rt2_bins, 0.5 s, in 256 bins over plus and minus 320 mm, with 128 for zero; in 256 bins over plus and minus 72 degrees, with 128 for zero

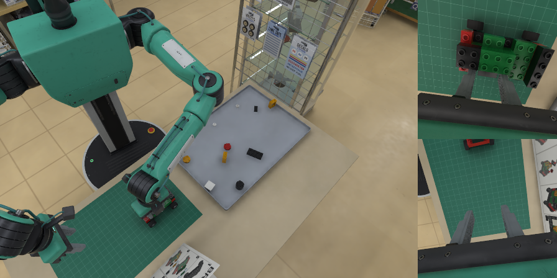R 643 -263 213, -3 26 -97, 99 14 1, 46. L 638 -41 65, 0 0 -100, -15 99 0, 38. Base. Camera 977 -63 963, -45 32 -84, 56 83 1

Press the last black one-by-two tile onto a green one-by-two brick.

0 128 128 128 128 128 128 149 128 128 134 128 128 128 167 128 128 128
